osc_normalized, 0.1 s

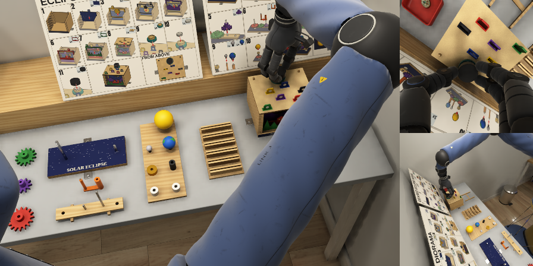R 935 -143 151, 0 0 -100, -94 34 0, 31, tips 0 -26 176, 15 26 178, -15 28 178. Base. Camera 52 -385 1096, 50 30 -81, 44 -90 -6

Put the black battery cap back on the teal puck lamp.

[-0.006, 0.000, -0.010, 0.000, 0.000, 0.000, 0.79, 0.000, 0.000, 0.000, 0.000, 0.000, 0.000, 0.000, 0.000, 0.000, 0.000, 0.000, 0.000]
